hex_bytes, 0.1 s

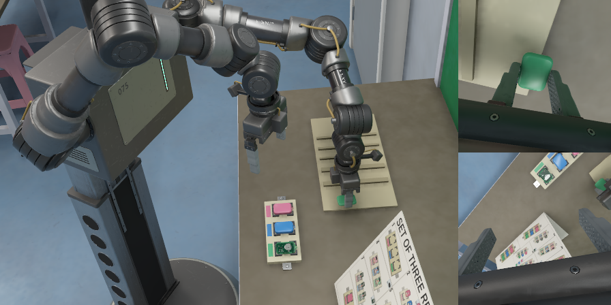R -15 928 995, 0 100 0, 52 0 85, 110. L 190 1298 1174, 0 100 0, 6 0 -100, 37. Camera 1349, -7 68 73, 99 11 0

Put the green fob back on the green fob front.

8008008008008008000007058A77FE7FC7F781CAD5
